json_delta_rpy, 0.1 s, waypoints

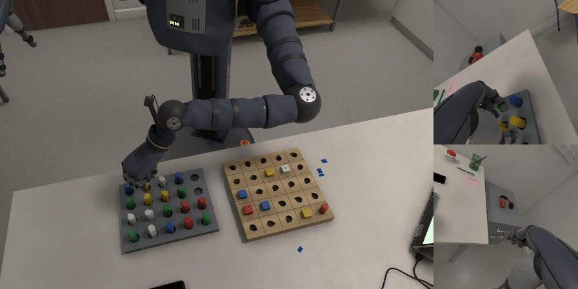R 475 -295 1062, 0 0 -100, 100 0 0, 96, tips 15 -12 123, 21 106 124, 4 106 125, -13 107 122, -28 104 102. L 562 30 808, 0 1 -100, -76 65 0, 20, tips 15 -23 124, 15 -71 126, 7 -44 74, -10 -40 66, -21 -39 60. Camera 944 346 1526, -60 -18 -78, -30 96 1

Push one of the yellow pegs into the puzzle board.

{"right": {"position": {"x": -0.1, "y": 0.6, "z": 0.3}}, "left": {"position": {"x": -0.3, "y": -1.3, "z": -5.4}, "rotation": {"roll": -0.2, "pitch": -0.2, "yaw": -0.2}, "grip": 0.19, "thumb": {"thumb_x": 0.1, "thumb_y": -2.0, "thumb_z": 0.0}, "index": {"index_x": -0.5, "index_y": 2.6, "index_z": 0.0}, "middle": {"middle_x": 0.0, "middle_y": -0.5, "middle_z": -0.7}, "ring": {"ring_x": 0.0, "ring_y": 0.0, "ring_z": 0.1}, "little": {"little_x": 0.6, "little_y": 0.2, "little_z": -0.5}}}
